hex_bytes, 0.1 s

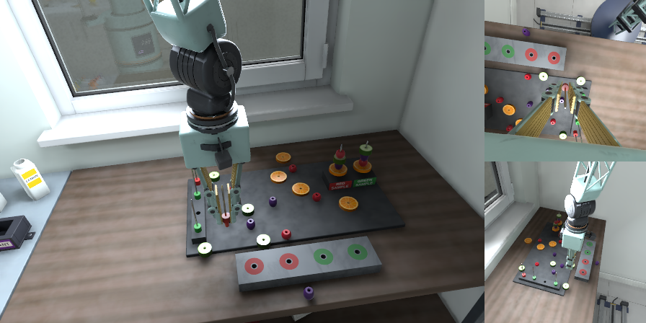R -73 518 491, -1 100 1, -99 -1 -11, 17. Base. Camera 659, -4 61 79, 100 7 0

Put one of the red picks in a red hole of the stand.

8C8771876800800800EE2800800800
